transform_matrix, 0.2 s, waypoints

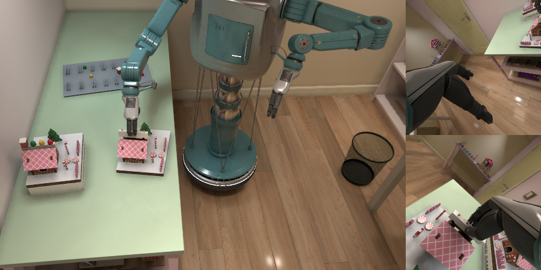R 631 -173 155, 16 3 -99, 90 41 16, 6, tips 15 34 124, 21 56 125, 5 55 125. L 412 294 313, 0 0 -100, -100 0 0, 96, tips 15 12 123, 21 -106 124, 4 -106 125. Base. Camera 1407 399 1162, -64 -24 -73, -40 91 6
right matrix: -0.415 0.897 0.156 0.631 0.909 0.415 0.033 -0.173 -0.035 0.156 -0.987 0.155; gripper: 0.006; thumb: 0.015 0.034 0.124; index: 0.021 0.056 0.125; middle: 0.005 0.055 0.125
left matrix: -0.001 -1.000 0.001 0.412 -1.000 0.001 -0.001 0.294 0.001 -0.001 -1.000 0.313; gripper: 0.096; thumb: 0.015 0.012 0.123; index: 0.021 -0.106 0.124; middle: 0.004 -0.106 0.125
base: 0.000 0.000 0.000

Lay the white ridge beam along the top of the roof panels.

right matrix: -0.414 0.893 0.177 0.629 0.910 0.413 0.044 -0.174 -0.034 0.179 -0.983 0.150; gripper: 0.000; thumb: 0.016 0.046 0.121; index: 0.020 0.049 0.123; middle: 0.005 0.050 0.123
